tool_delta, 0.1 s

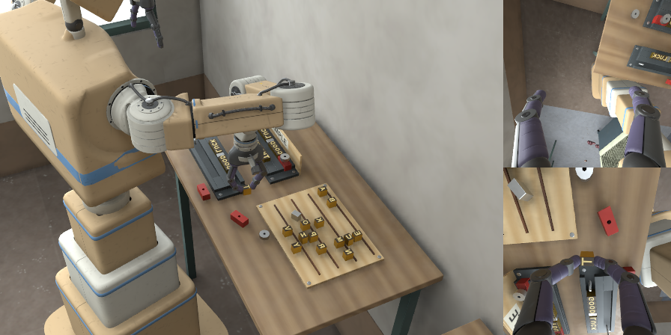R -16 1179 1202, 0 100 -1, -96 0 -29, 16, tips 0 -17 146, 0 16 146. L -312 963 1632, 0 100 0, 63 0 -78, 126, tips 0 75 146, 0 -74 147. Base. Camera 1239, 0 68 73, 100 0 0

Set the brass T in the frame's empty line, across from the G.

R454522500500499495485t500512495i500483493 L500500500 B500500500
